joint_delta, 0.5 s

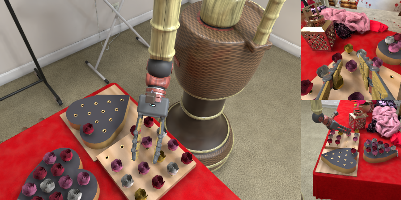R joints -34 26 46 103 151 51 3, 475 433 107, 39 73 -56, 88 -47 0, 47. Torso joints 248. Camera 561 750 747, -19 -62 -76, -96 29 0

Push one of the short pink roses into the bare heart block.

R490540497461506485504481
